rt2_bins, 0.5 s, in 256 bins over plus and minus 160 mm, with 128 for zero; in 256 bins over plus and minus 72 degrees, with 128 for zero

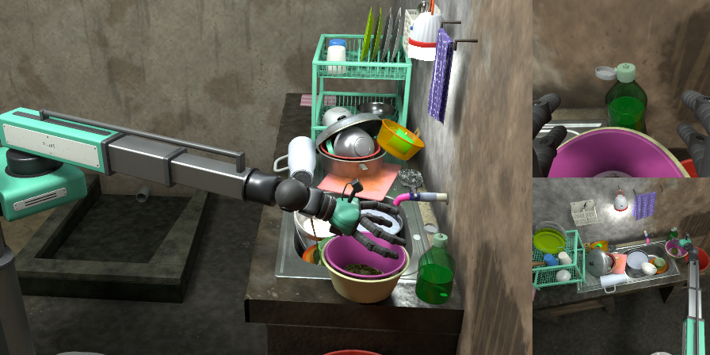R 520 -940 165, 67 -66 -35, -70 -71 0, 117, tips 18 -67 147, 18 66 146, -18 66 146, -18 -66 146. Camera -441 -1666 883, 57 69 -44, 77 -64 -1

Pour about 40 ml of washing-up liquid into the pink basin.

0 132 124 126 128 129 126 30 128 132 129 128 125 128 128 125 128 128 131 128
